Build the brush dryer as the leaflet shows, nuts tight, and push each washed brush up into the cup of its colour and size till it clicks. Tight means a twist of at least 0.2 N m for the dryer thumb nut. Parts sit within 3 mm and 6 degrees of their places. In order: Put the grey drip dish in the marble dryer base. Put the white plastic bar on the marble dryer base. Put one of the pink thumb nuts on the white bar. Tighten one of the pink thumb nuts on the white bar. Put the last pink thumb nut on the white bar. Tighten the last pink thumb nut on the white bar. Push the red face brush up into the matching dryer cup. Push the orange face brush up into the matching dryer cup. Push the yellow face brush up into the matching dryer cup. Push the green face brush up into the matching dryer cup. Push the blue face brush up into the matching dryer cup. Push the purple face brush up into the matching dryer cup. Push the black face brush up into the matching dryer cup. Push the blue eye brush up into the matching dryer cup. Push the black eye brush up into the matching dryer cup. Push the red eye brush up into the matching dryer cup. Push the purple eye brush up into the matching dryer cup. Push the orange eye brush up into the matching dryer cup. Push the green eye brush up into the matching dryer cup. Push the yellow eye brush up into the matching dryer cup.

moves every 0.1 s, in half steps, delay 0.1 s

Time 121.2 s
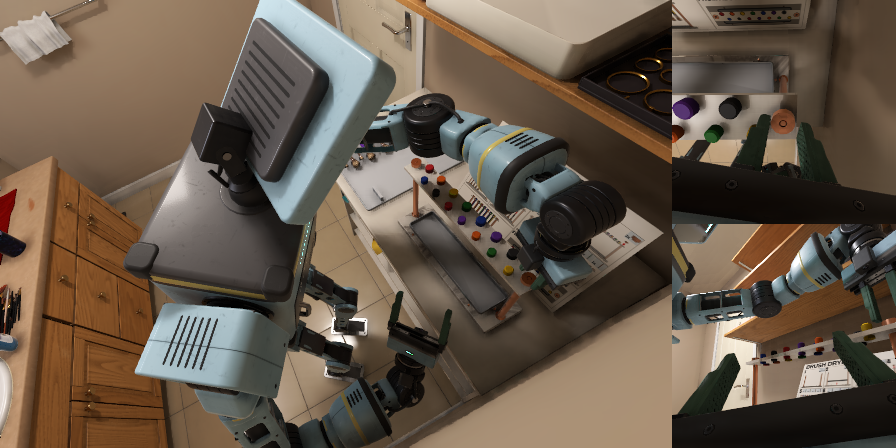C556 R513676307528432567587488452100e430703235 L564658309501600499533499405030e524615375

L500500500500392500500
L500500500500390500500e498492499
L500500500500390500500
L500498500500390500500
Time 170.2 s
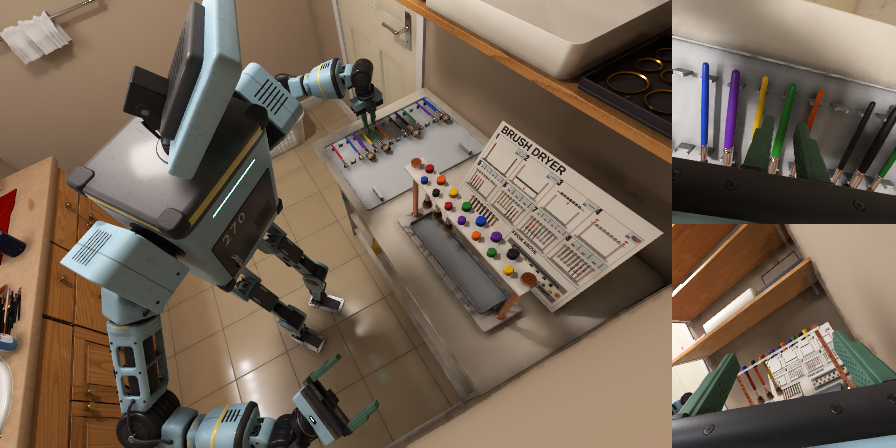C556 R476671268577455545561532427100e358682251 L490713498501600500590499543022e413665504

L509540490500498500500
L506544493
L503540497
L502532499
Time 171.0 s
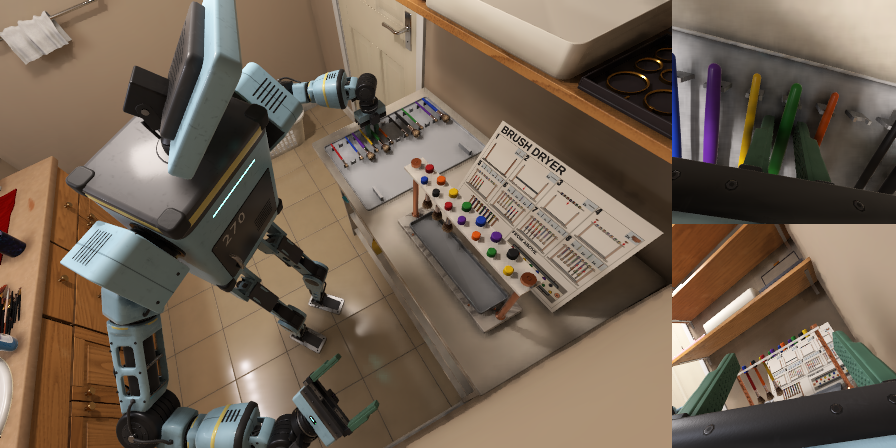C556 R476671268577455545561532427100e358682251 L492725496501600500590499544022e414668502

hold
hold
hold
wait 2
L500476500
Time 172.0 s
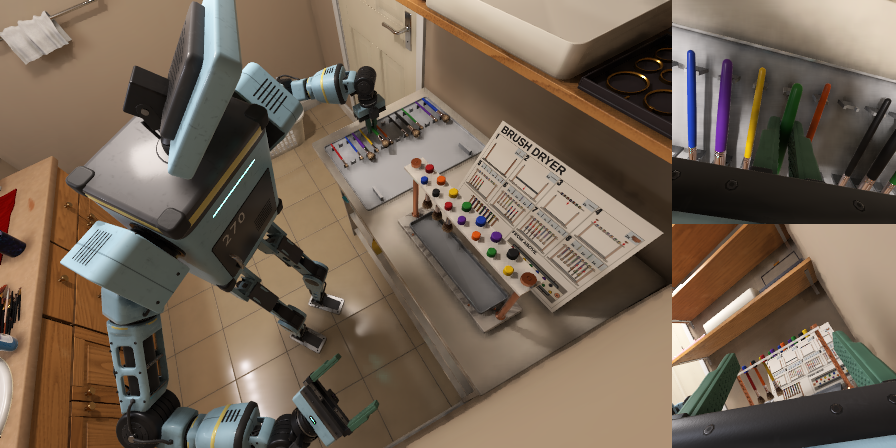C556 R476671268577455545561532427100e358682251 L492717495501600499590499543011e414666503

L517488403486520490500
L521500381481524487500
L523500372480526482500
L523498365481528478500
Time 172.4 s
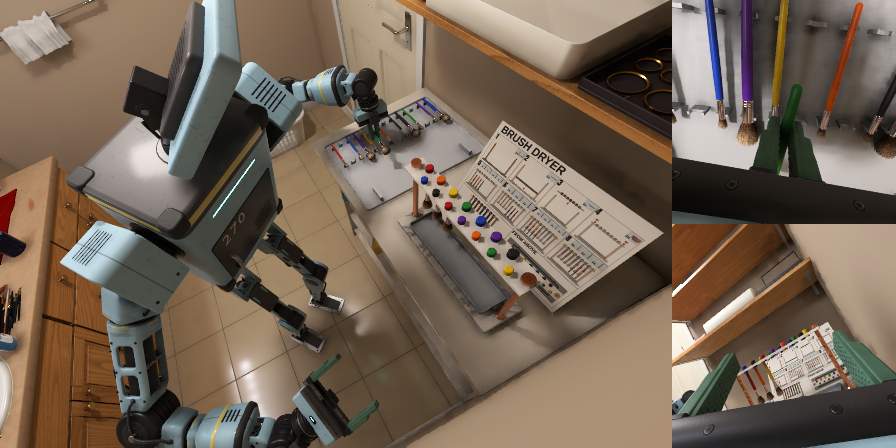C556 R476671268577455545561532427100e358682251 L495712475507599488595497531011e417668502

L523496365483528477500
L522496367484528475500
L523496365486530474500
L523494365489530470500
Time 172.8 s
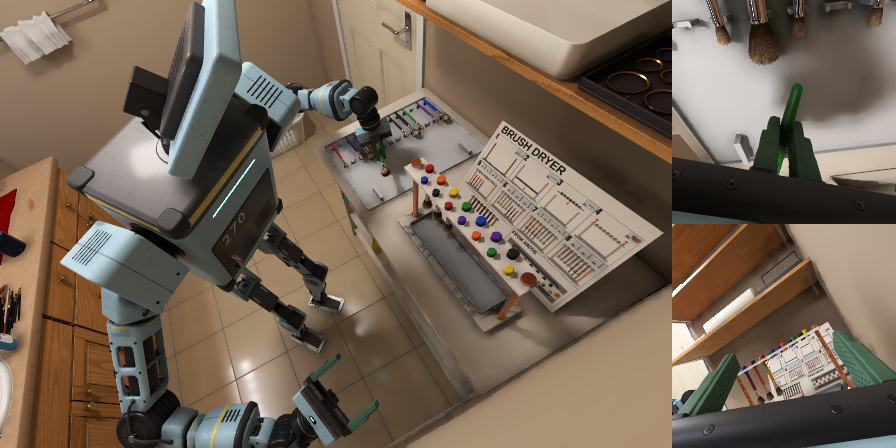C556 R476671268577455545561532427100e358682251 L499712446519595474598484511011e423672500

L525490366490530468500e552526476
L522490367493530465500e554534467
L522488367496532462500e559540457
L520486367500534461500e562546446
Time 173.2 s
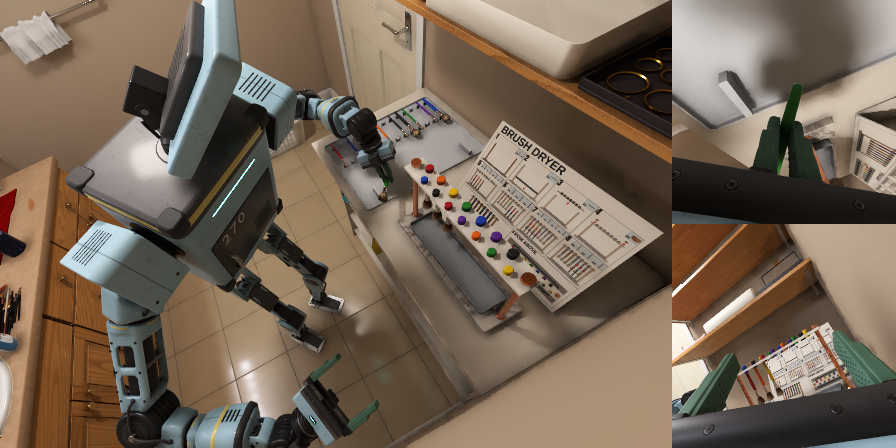C556 R476671268577455545561532427100e358682251 L503710418532587462592462491011e434678494

L520480367505534456500e562552429
L522474369514536448500e559554416
L523470372522536440500e558552405
L530462384532530432500e553548398
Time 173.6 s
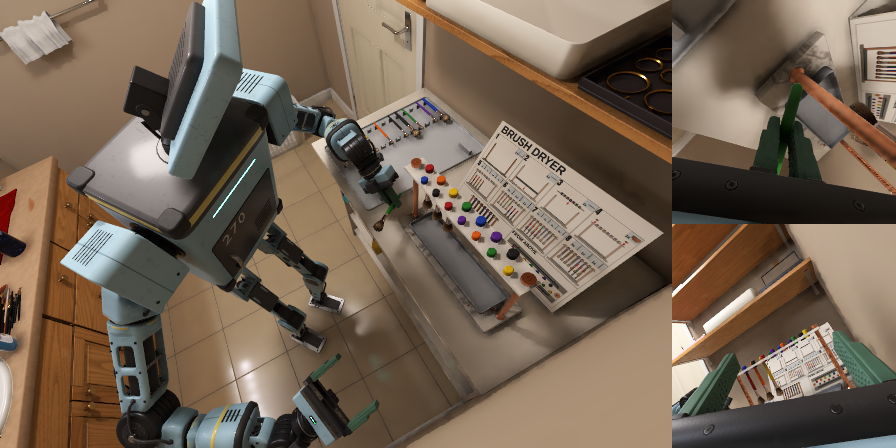C556 R476671268577455545561532427100e358682251 L507706389548576455570436468011e447688480

L537458398540522426500e546540396
L539456415549512424500e542530395
L539456430557502426500e541520397
L537456444563492432500e543510398
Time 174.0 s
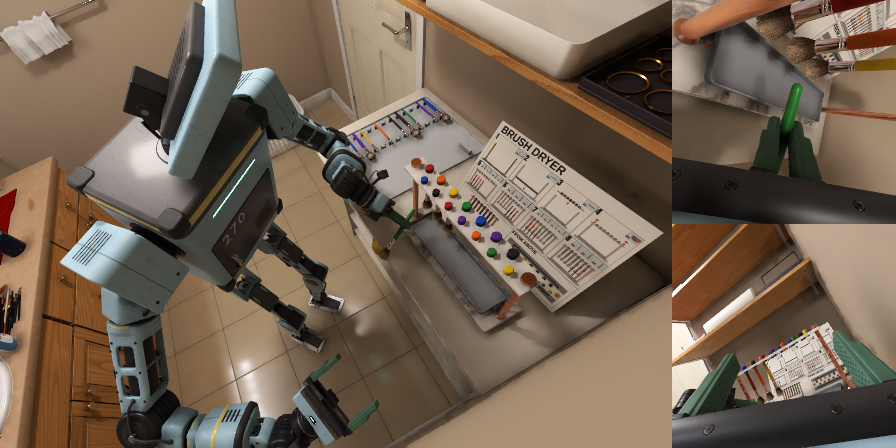C556 R476671268577455545561532427100e358682251 L514698367576554464523425438011e458697457

L537456454568484439500e543500398
L534458463573478449500
L530460471573472457500
L526466478564470467500
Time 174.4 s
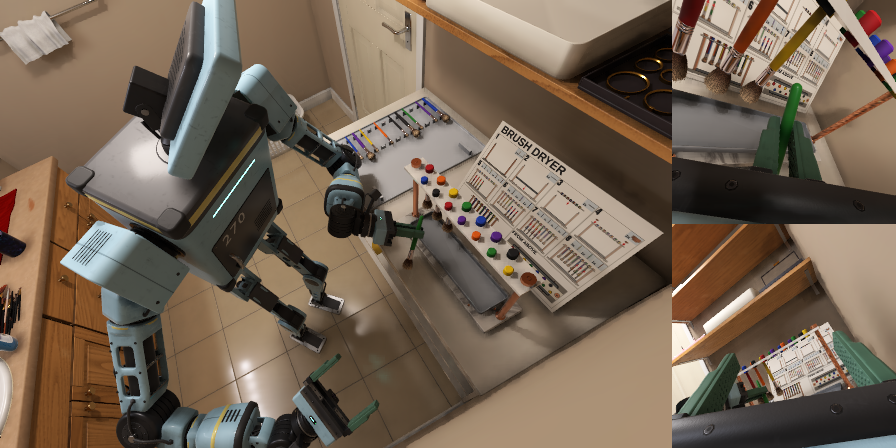C556 R476671268577455545561532427100e358682251 L521689357597523493503460409011e467697434

L526472486554474477500e510492430
L544482497539482485500e504494460
L562492508522488493500e516486486
L576494516509494496500
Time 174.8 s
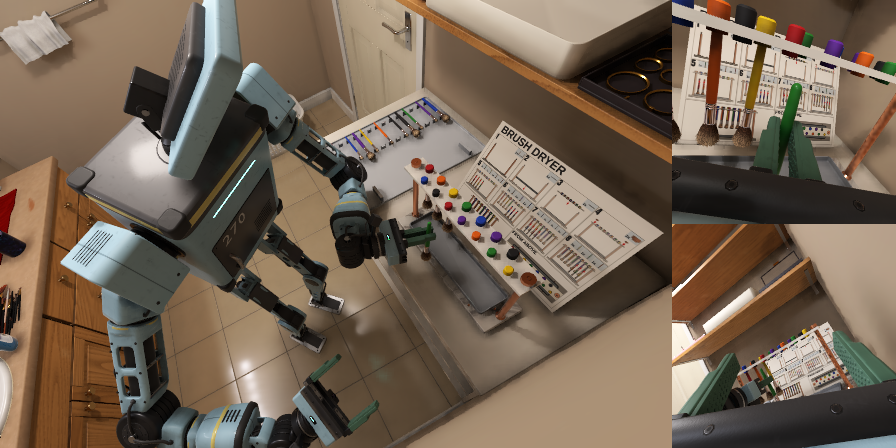C556 R476671268577455545561532427100e358682251 L528683353599502517517497402011e470694420

L576502516
L564500515
L549500511
L528500505
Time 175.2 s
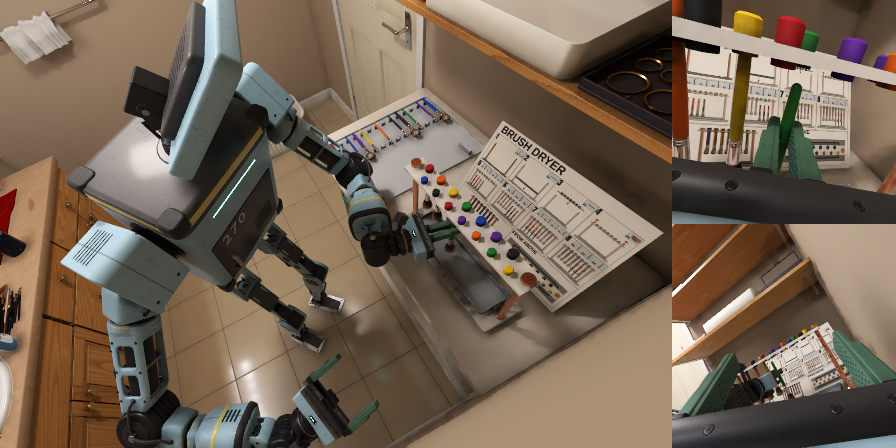C556 R476671268577455545561532427100e358682251 L544682356598499520520501402011e475690420

hold
hold
hold
hold
L499486502
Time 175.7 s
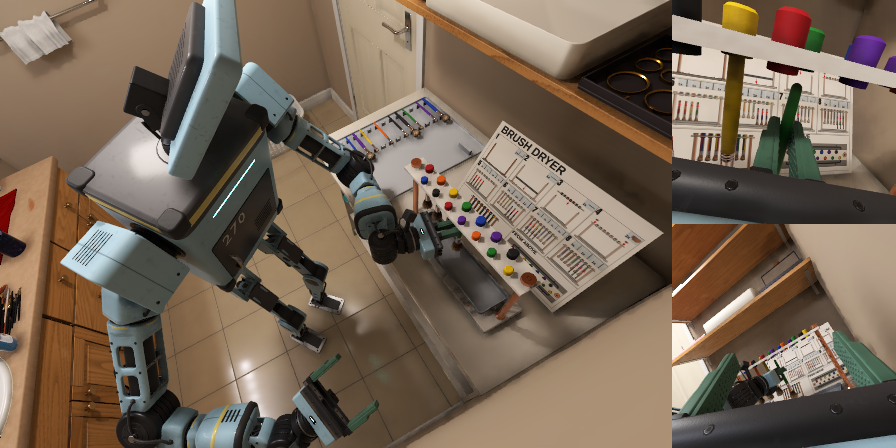C556 R476671268577455545561532427100e358682251 L548682357598499520520501402011e476689420

L501472502
L502464501
L500464500
L500470500
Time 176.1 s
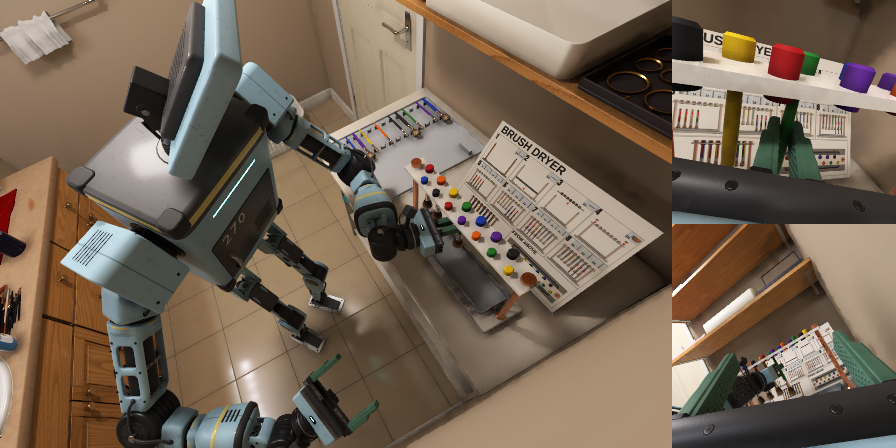C556 R476671268577455545561532427100e358682251 L548677357598499520520501402011e477688421

L502480501
L500490500
hold
hold
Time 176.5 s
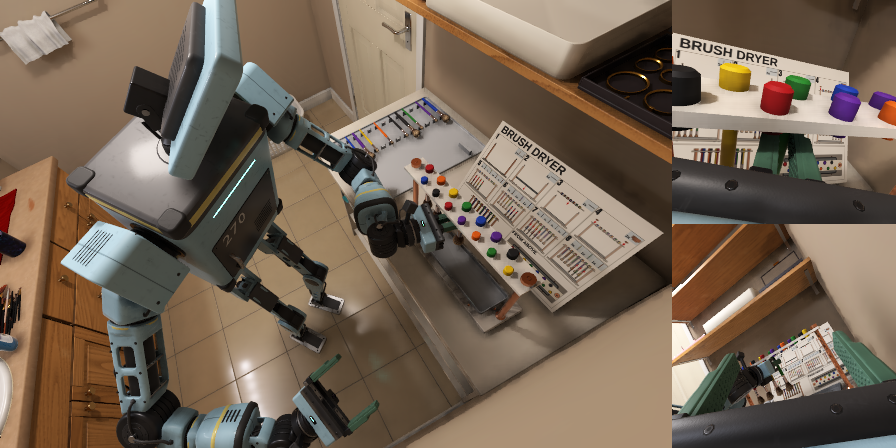C556 R476671268577455545561532427100e358682251 L548673357598500520520501402011e478687420

hold
L500498500
L500500500
L496502499
hold
L494502498
hold
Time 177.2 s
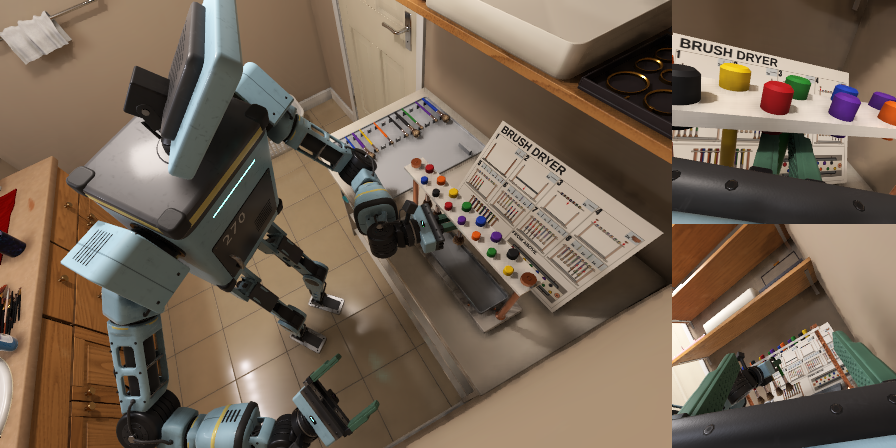C556 R476671268577455545561532427100e358682251 L548673357598499520520501402011e478687420

hold
L494502498500500500514
L494502498500500500511
hold
hold
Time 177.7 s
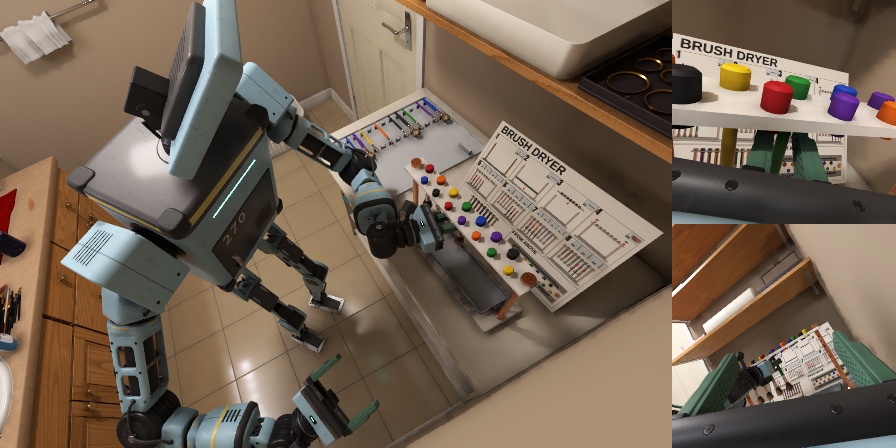C556 R476671268577455545561532427100e358682251 L547673357598499520520501402022e478687420

L490502499
L469504494
L441504489
L413506484499500502500
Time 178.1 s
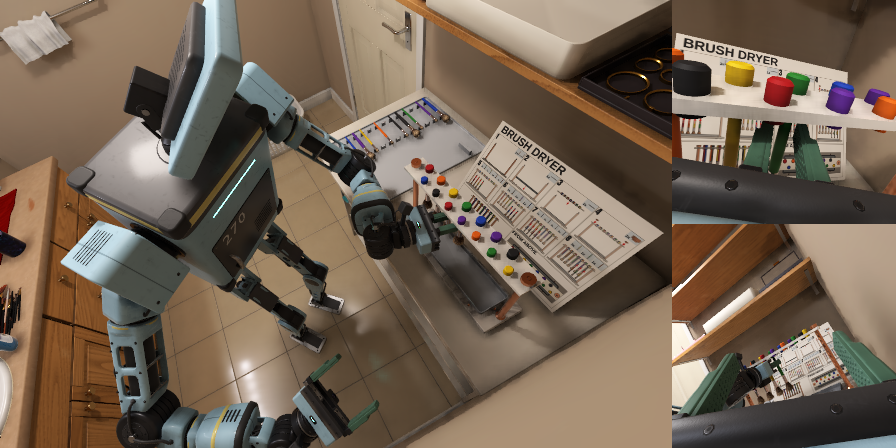C556 R476671268577455545561532427100e358682251 L544674356598499520520501402022e477688420

L410514489494502507500e454536492
L428524506486506513500
L446542531476508523500
L459562555464510536500e461532569
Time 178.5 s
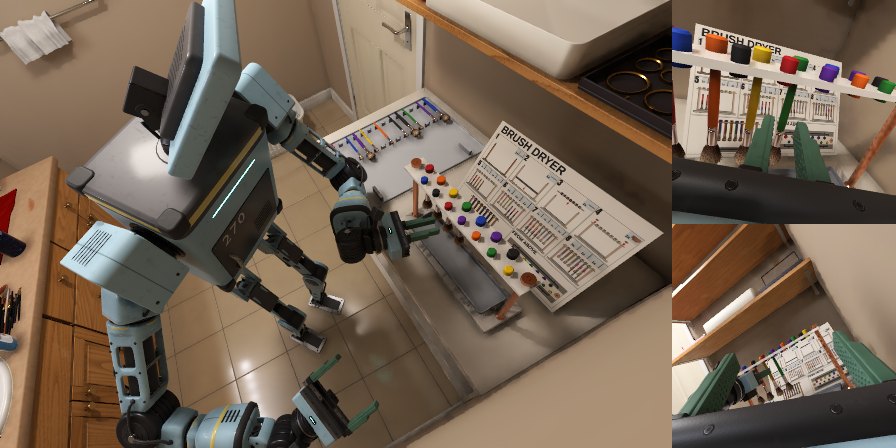C556 R476671268577455545561532427100e358682251 L527677355598505517517497402022e469695420

L460574574457510547500e454530589
L459578586453508554500
L457578592456502557500
L460576599460498558500
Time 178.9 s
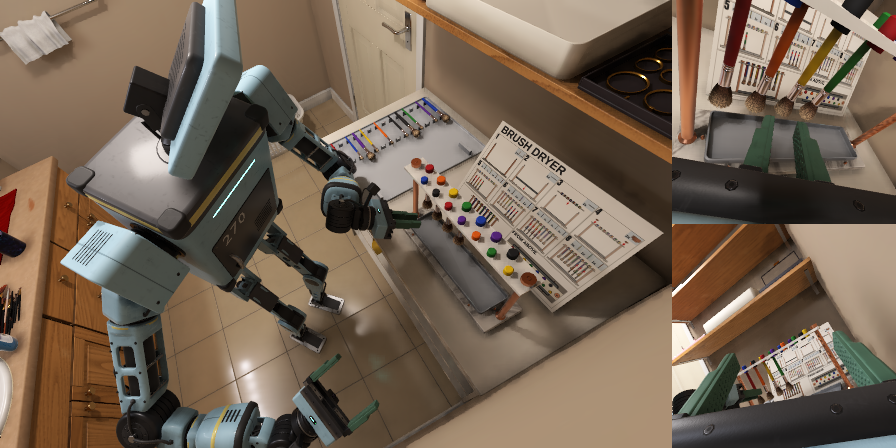C556 R476671268577455545561532427100e358682251 L518692370591541503515473405022e459702438

L466568605465492555500
L474558609470486552500
L481548613475480549500
L492538618480474544500e454482565
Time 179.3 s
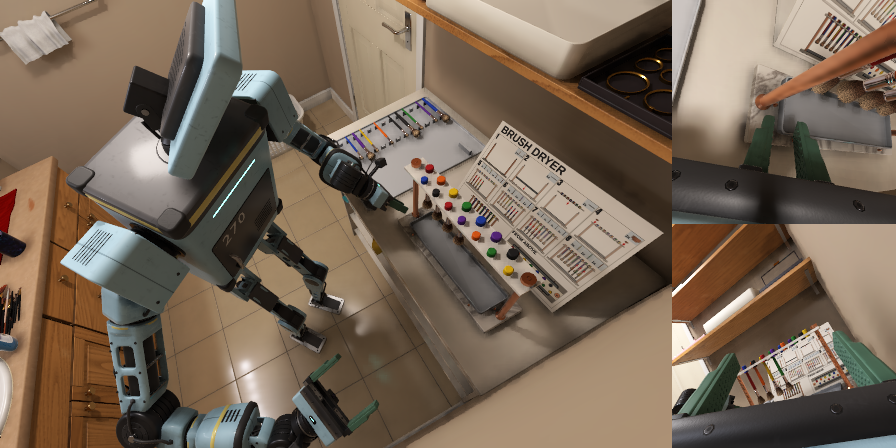C556 R476671268577455545561532427100e358682251 L511707393567573492535459416022e446701460

L504526621482472537500e460482552
L516514622484468529500e468482543
L526504622484464523500e479484534
L533496620485462517500e487486526
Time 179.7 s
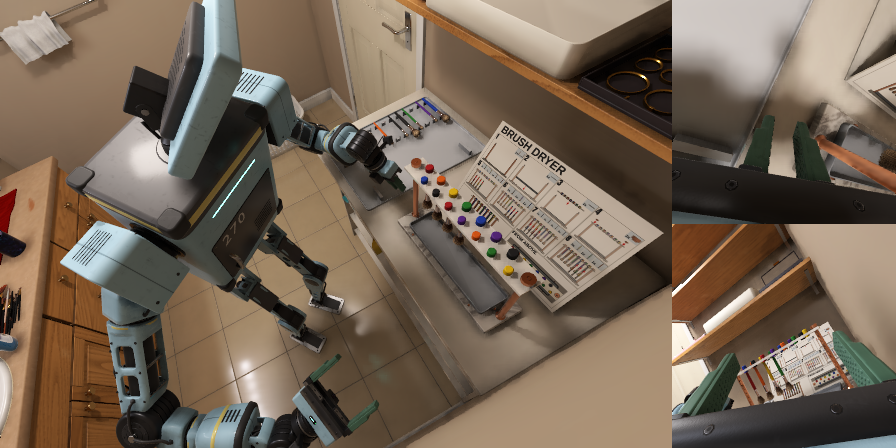C556 R476671268577455545561532427100e358682251 L512713418546588491562461432022e437697473

L535494621488464515500e497488520
L537492619490464514500e508486517
L537494619491462512500e515486514
L537492621493460511500e521484514
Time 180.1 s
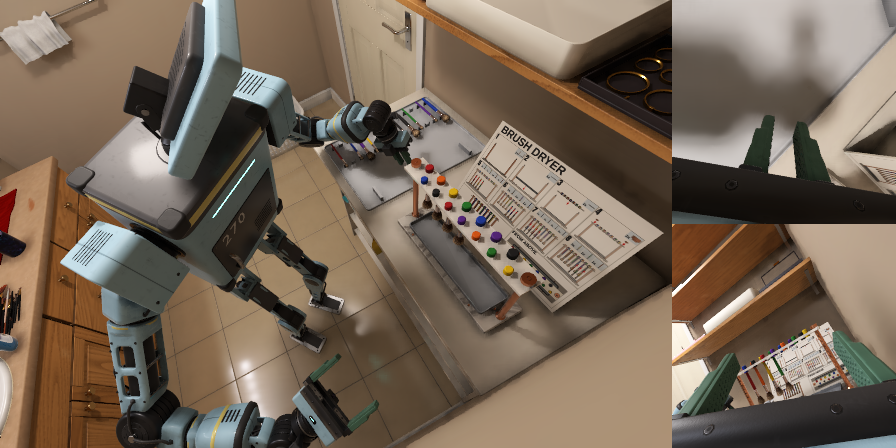C556 R476671268577455545561532427100e358682251 L520712444537593493582464456022e436694478

L537492621493462511500e527480515
L537492619496462509500e531474516
L537494621496460507500e535472517
L537492621498460508500e537468518
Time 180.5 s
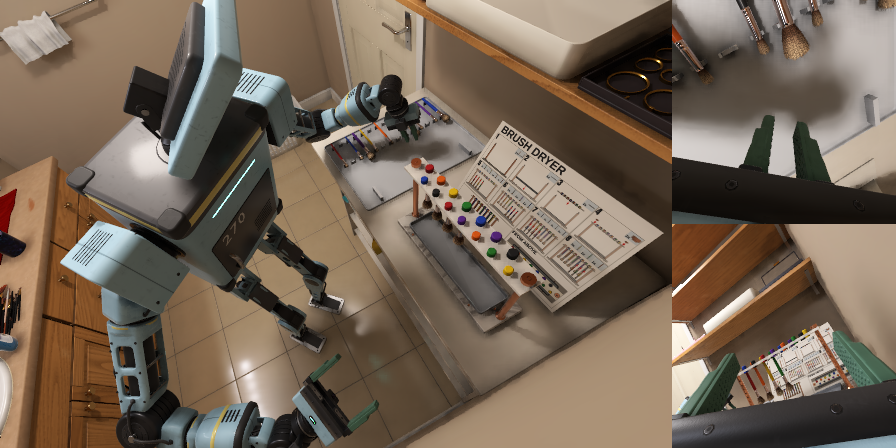C556 R476671268577455545561532427100e358682251 L528710470530595497594470483022e442690481

L537492621498462506500e541464519
L539490622499462504500e544460520
L539494622501460502500
L539492620502460501500
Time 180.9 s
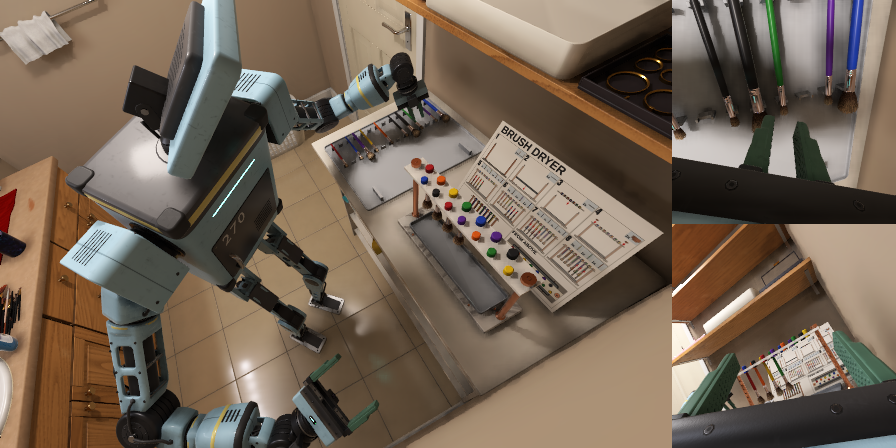C556 R476671268577455545561532427100e358682251 L537708497526597502596474512022e451682485

L537494611502464499500
L533502595502470499500
L527514571503478497500
L520528542503488497500
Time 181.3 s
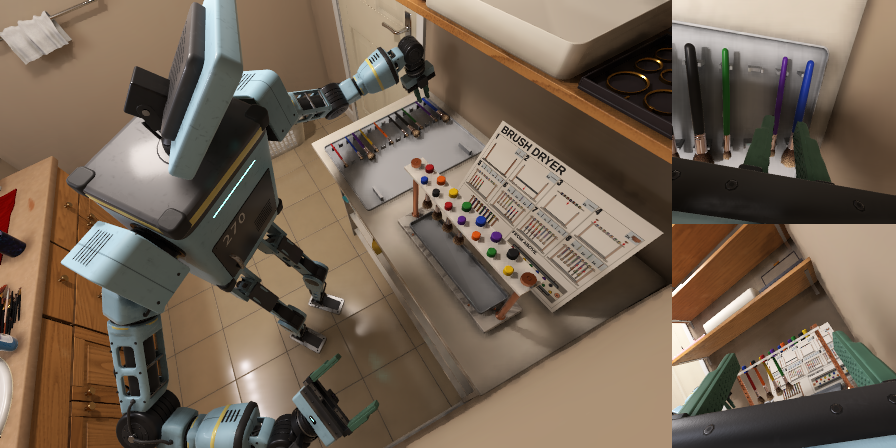C556 R476671268577455545561532427100e358682251 L545708520524597508589475537022e461671488

L514528518
L507514506
L501502502502500501500
hold
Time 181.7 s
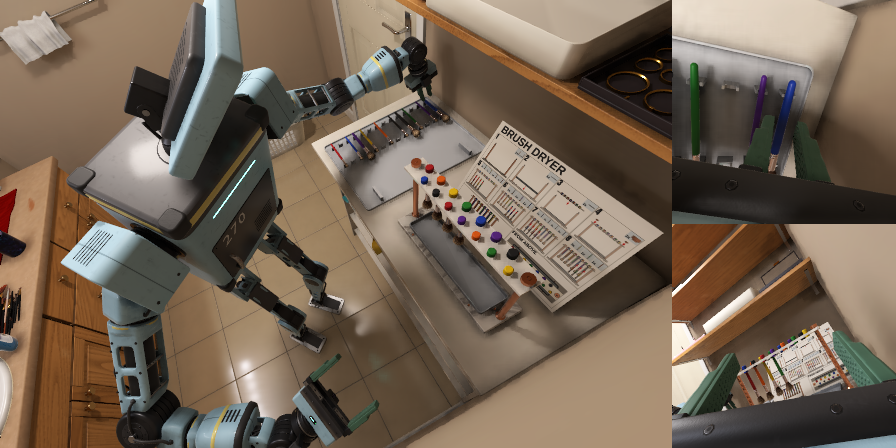C556 R476671268577455545561532427100e358682251 L548712526525596510587473542022e465668487

L500500500
L505508497
L512522495499500504500
L514534495
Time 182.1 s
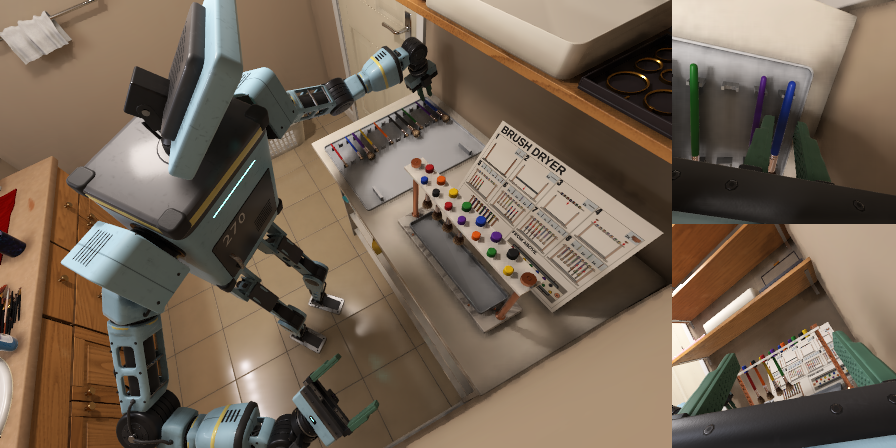C556 R476671268577455545561532427100e358682251 L548713526524596511587473542022e465668486

L515540498499500504500
L513542499
L512536501
L506526502
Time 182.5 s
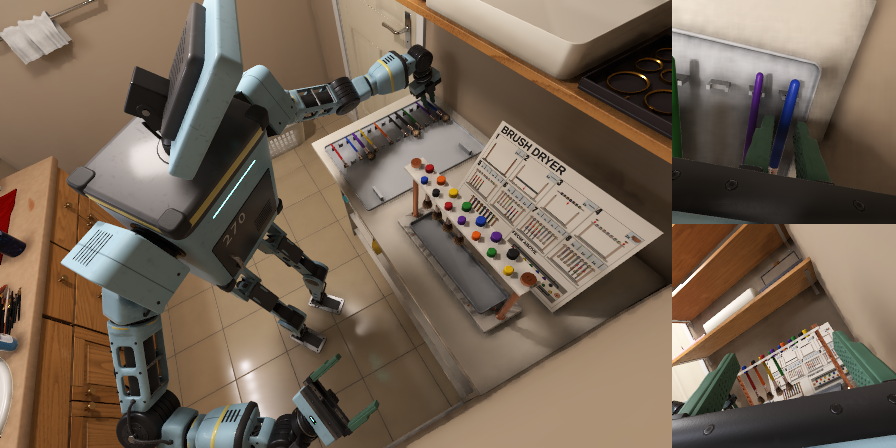C556 R476671268577455545561532427100e358682251 L551721525521597510588477542022e471666483

L502512501
hold
hold
L500500500500500500478
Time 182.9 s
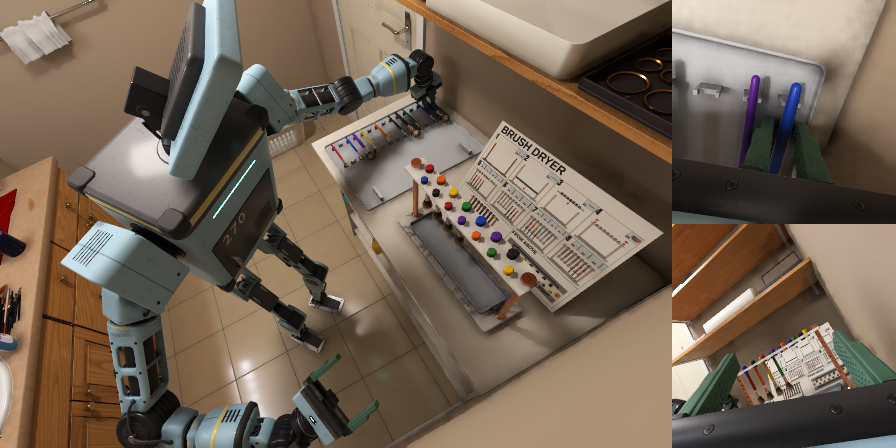C556 R476671268577455545561532427100e358682251 L552724526521597510588476542022e473665481

hold
hold
hold
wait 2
L500478500
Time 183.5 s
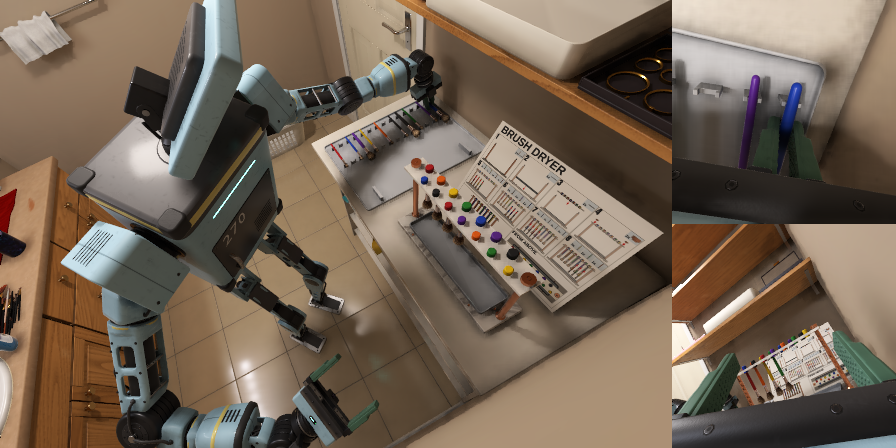C556 R476671268577455545561532427100e358682251 L552724526521597510588476542011e473665481

L501456498
L497440489502502501500
L489444472501508502500
L482462444501516502500
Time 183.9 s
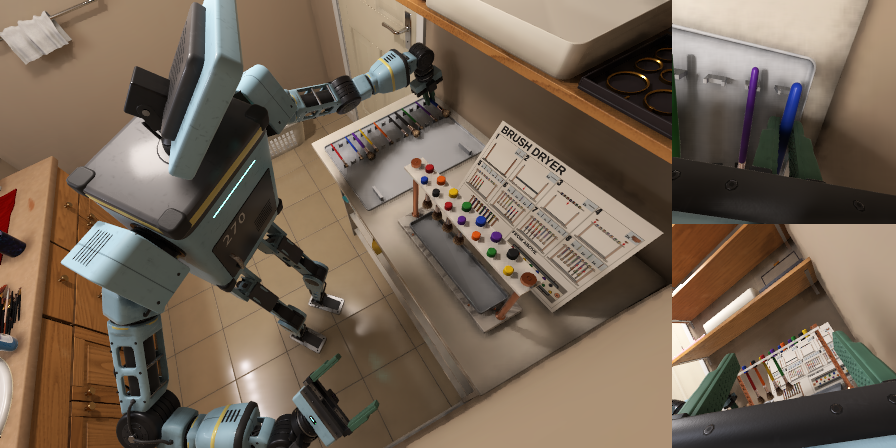C556 R476671268577455545561532427100e358682251 L551716524521597511588476541011e471665483

L474486417501522504500e455550497
L466498394501528504500
L462498383501530504500
L459500378501532504500
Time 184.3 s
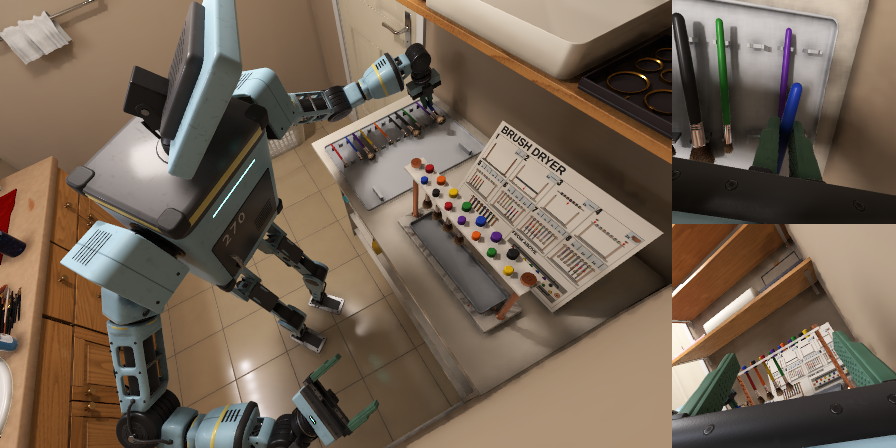C556 R476671268577455545561532427100e358682251 L546711508521597509594477527011e461675484

L459498378499534502500
L459498378499532502500
L461496378500532500500e471516501
L461498378501534498500e472494520
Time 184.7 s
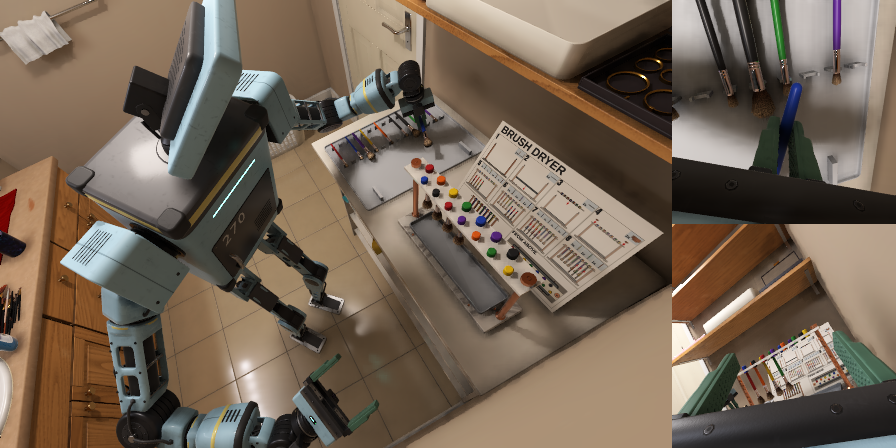C556 R476671268577455545561532427100e358682251 L537710482522597506598478504011e452683482

L459498378501534498500e480482528
L458498377501532496500e491486518
L458498377500532494500
L459498378500532492500
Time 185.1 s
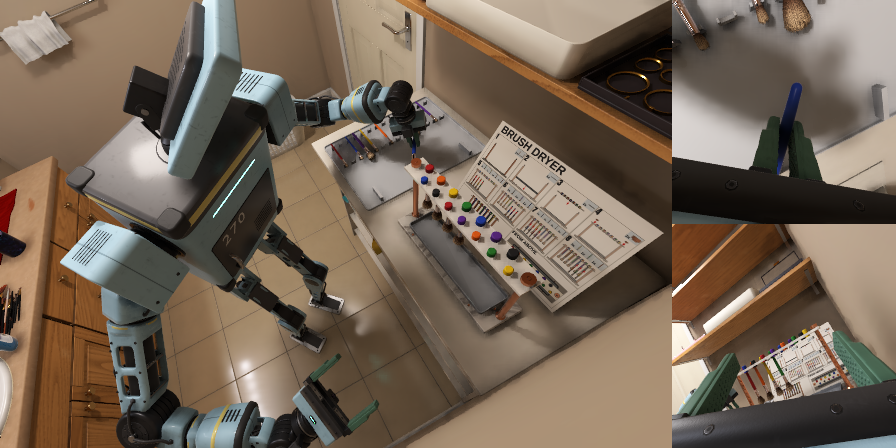C556 R476671268577455545561532427100e358682251 L528710456525597503595476480011e448682486

L459498378502532492500
L457496379503532490500e514522471
L457496381504532486500e513526464
L457496381505530483500e517528459
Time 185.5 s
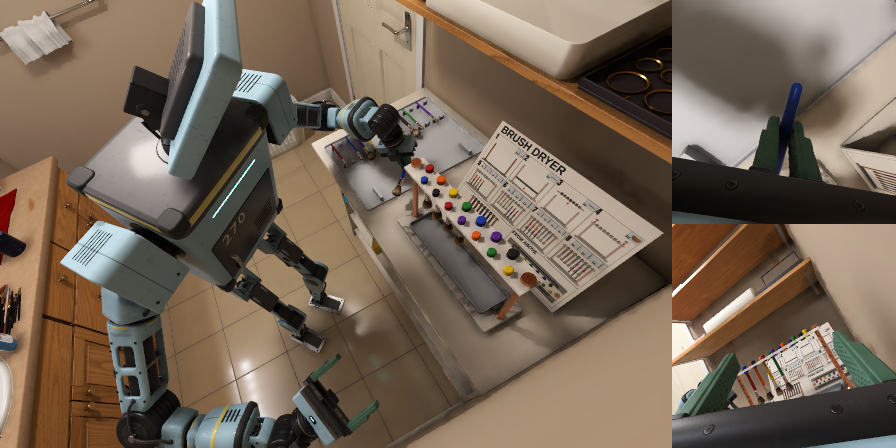C556 R476671268577455545561532427100e358682251 L518709430531595498586471457011e450685482

L458494382506530479500e523528452
L467490380507530475500e530530442
L480484377511530468500e535528429
L495478375514530460500e543526414
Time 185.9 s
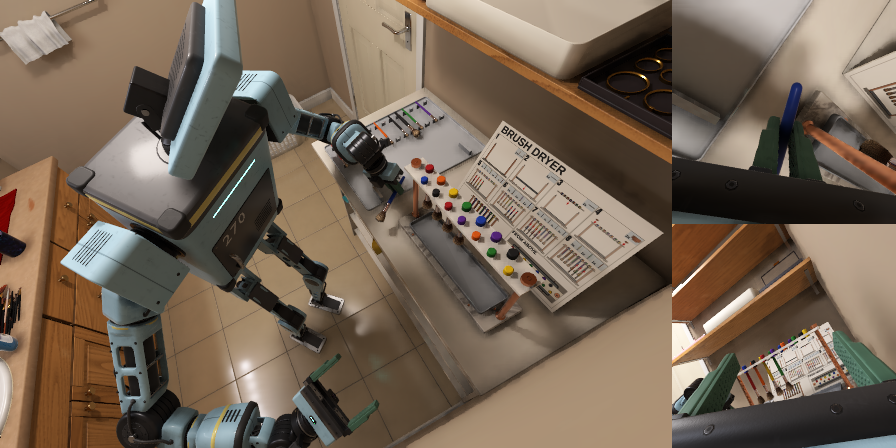C556 R476671268577455545561532427100e358683251 L509708405545589494569461438011e454691472

L509472376520528454500e544524404
L525466380528524449500e543518391
L538456384534520443500e548504388
L548452388542514441500
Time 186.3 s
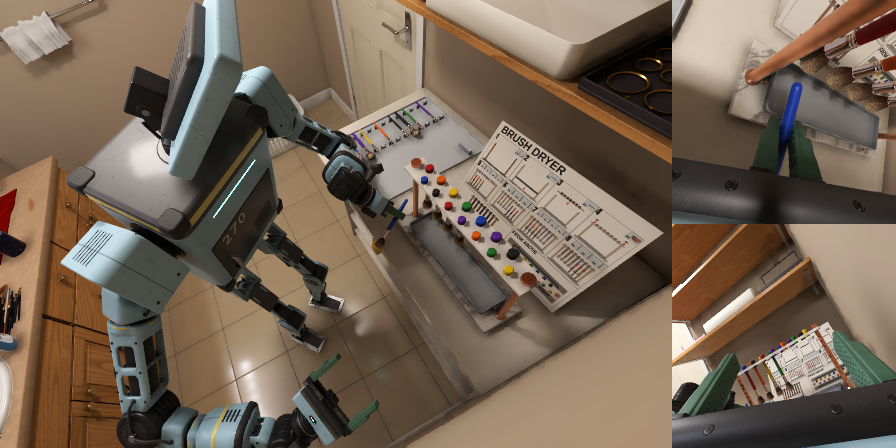C556 R476671268577455545561532427100e358682251 L510702378571571495540454420011e463696450

L556450397549508440500
L564444403554502442500e538474386
L566446412558496445500e506488388
L560454429551492453500e496490406
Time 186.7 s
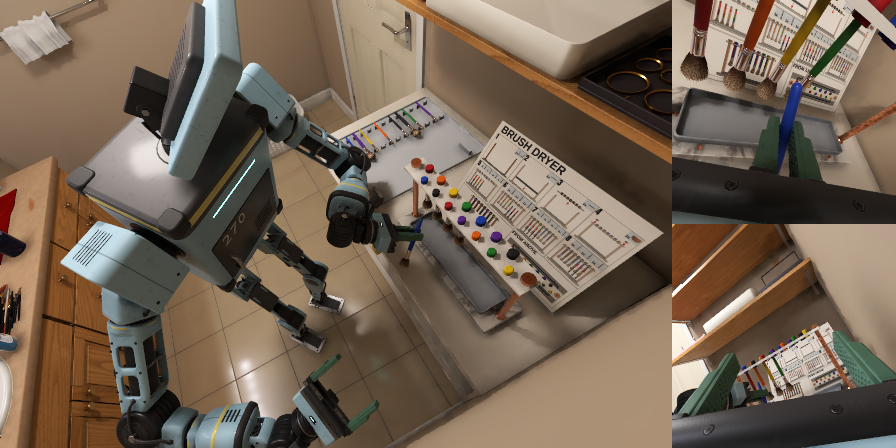C556 R476671268577455545561532427100e358682251 L521691355594533508517473405011e474692425

L557466449542492465500e507480432
L564478475528494480500e520474464
L575490499515496491500e523476490
L579498514505498497500e522478504
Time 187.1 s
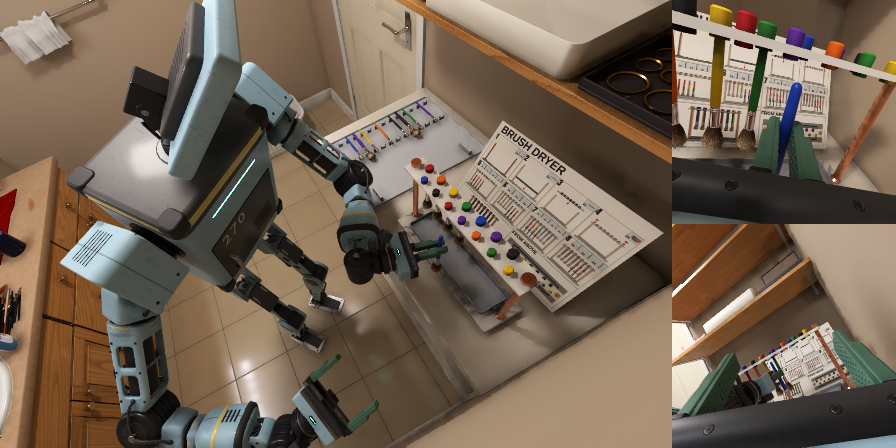C556 R476671268577455545561532427100e358682251 L534682343598501519519499402011e475688409

L576504518
L564504517
L548504513
L527500507
